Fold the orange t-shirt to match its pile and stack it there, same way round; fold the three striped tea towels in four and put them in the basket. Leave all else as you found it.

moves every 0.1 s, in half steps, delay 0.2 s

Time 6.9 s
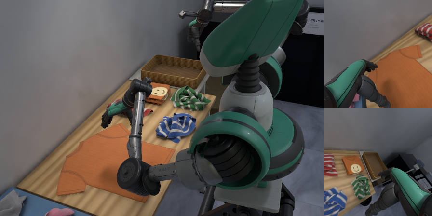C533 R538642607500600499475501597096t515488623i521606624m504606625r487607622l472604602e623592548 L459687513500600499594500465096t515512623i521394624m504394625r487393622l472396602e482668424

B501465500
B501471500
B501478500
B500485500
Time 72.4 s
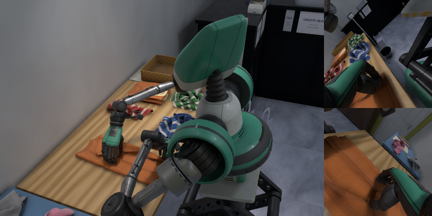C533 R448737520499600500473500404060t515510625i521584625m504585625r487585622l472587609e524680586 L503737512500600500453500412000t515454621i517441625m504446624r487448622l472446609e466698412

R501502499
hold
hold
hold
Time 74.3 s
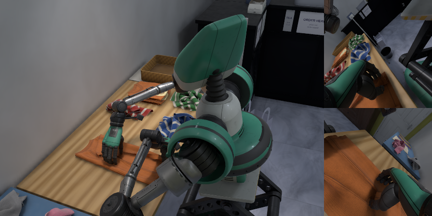C533 R448737520499600500473500404060t515510625i521584625m504585625r487585622l472587609e524680585 L502733511500600500453500412030t515476624i521431625m504430625r487430622l473428610e466696410

L473486533512500492500
L471492541515500492500
L471492541515500492500
L472492540516500491500
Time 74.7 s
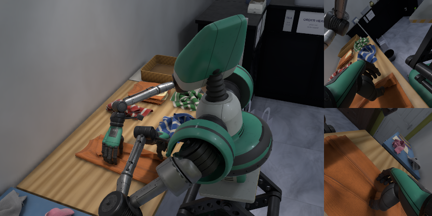C533 R448738520499600500473500404060t515510625i521584625m504585625r487585622l472587609e524680585 L497729517505600508453509412032t515477624i521429625m504429625r487429622l473427610e465696412

L471492538516500491500
L468494539514500494500
L467498537512500495500
L463504532
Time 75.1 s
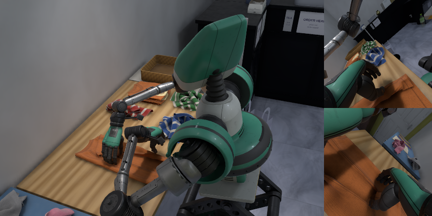C533 R448737520499600500473500404060t515510625i521584625m504585625r487585622l472587609e524680585 L490728526511598519454522414032t515477624i521429625m504429625r487429622l473427610e466697414

L462508528
L463510523
L467508522
L474506514e495494512
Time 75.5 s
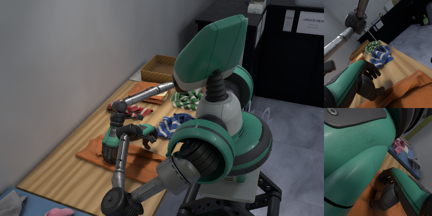C533 R448737520499600500473500404060t515510625i521584625m504585625r487585622l472587609e524680585 L483729532513597522454525415032t515477624i521429625m504429625r487429622l473427610e465698419

L484504509
L492502503
R500500500
hold
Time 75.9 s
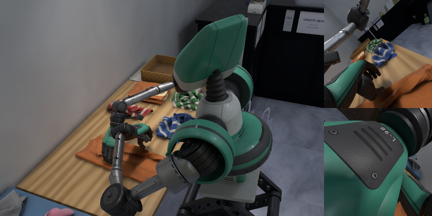C533 R448737520499600500473500404060t515510625i521584625m504585625r487585622l472587609e524680585 L478730534512597522454525415032t515477624i521429625m504429625r487429622l473427610e465697421

L500500500
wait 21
L503506500501498499500
L504514501
R500502500 L507524498
L510526495501500501500
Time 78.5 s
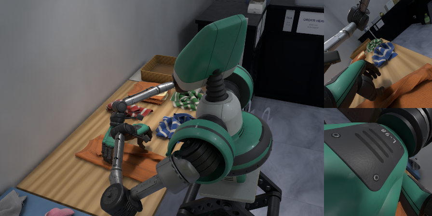C533 R448738520499600500473500404060t515510625i521584625m504585625r487585622l472587609e524680585 L479731534513597523455526414032t515477624i521429625m504429625r487429622l473427610e465698421

L516518488
L524508479
L528502474
L526500475
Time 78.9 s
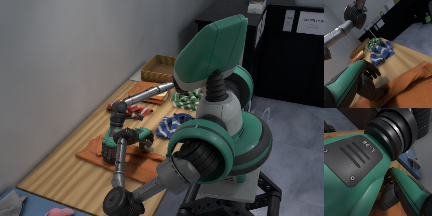C533 R448738520499600500473500404060t515510625i521584625m504585625r487585622l472587609e524680585 L482736532512596523455526415032t515477624i521429625m504429625r487429622l473427610e467700418

L526500475
Rm500499500 L526500475
L527500476
L527500476
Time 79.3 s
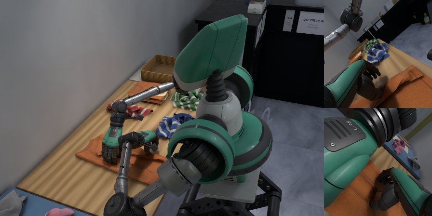C533 R448738520499600500473500404060t515510625i521584625m504585625r487585622l472587609e524680585 L487736527512596523455526415032t515477624i521429625m504429625r487429622l473427610e468701412

Rm501500500 L530500476
L528500477
L528500477
L528500477
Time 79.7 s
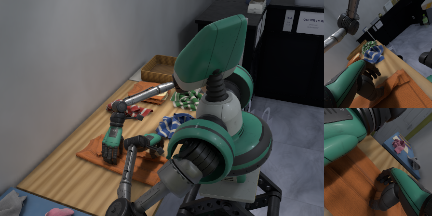C533 R448738520499600500473500404060t515510625i521584625m504584625r487585622l472587609e524680585 L493736522512597523455526415032t515477624i521429625m504429625r487429622l473427610e470701407

L527498476
Rm500500499 L521498473
L517500469
L512500465
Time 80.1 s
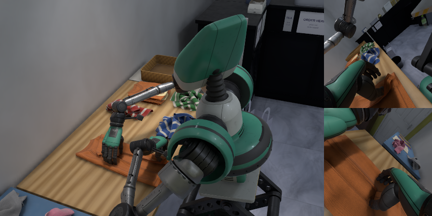C533 R448738520499600500473500404060t515510625i521584625m505584625r487585622l472587609e524680585 L499736517512597523455526415032t515477624i521429625m504429625r487429622l473427610e472701402

Rm499500500 L509498465
L507498466
L504494469e502480467
Rm500500501 L498488472
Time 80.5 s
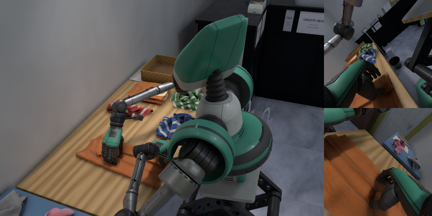C533 R448738520499600500473500404060t515510625i521584625m504584625r487585622l472587609e524680585 L502736510512597523455526415032t515477624i521429625m504429625r487429622l473427610e474699395

L492482476
L486476480
L485474481
L485474481
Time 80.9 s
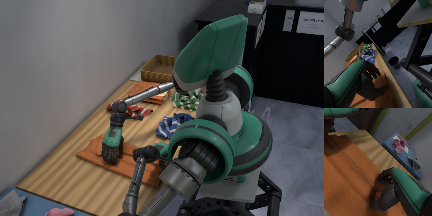C533 R448738520499600500473500404060t515510625i521584625m504584625r487585622l472587609e524680585 L501733504512596523455526415032t515477624i521429625m504429625r487429622l473427610e474694389

L483476480497498500500
L483478477494494500500
L483482477493492502500
L482484476492490503500
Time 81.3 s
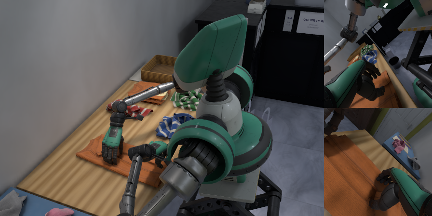C533 R448738520499600500473500404060t515510625i521584625m504584625r487585622l472587609e524680585 L497728499511597522456525414032t515477624i521429625m504429625r487429622l473427610e474689385

L480486474489488503500
L482486476489488503500
L483486474489488503500
L483486474489488503500
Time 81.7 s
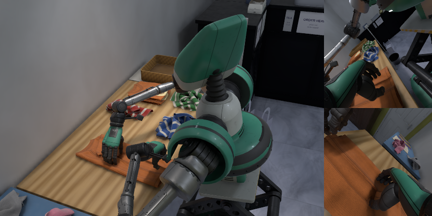C533 R448738520499600500473500404060t515510625i521584625m504584625r487585622l472587609e524680585 L493724494508598517463518409032t515477624i521429625m504429625r487429622l473427610e475684381

L482486476490488505500
Rm500500499 L479488478490490502500
L485492487494494500500
hold
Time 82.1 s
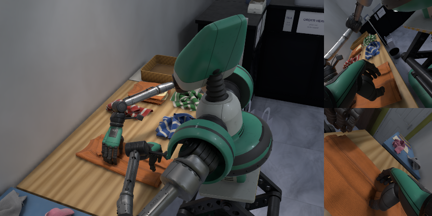C533 R448738520499600500473500404060t515510625i521584625m504584625r487585622l472587609e524680585 L489721488504599510471511405032t515477624i521429625m504429625r487429622l473427610e476680377

hold
Rm500500501
hold
hold
R500502500
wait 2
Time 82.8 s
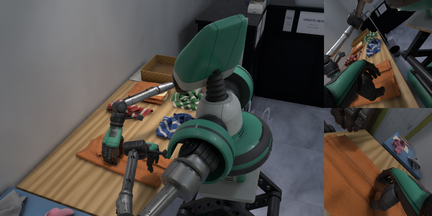C533 R448738520499600500473500404060t515510625i521584625m504584625r487585622l472587609e524680585 L488721487504600508472509404032t515477624i521429625m504429625r487429622l473427610e476679377

R500502500
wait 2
R500504500t500499499
hold
R501502501
hold
R497502500
R494502500
R490502502500498500500
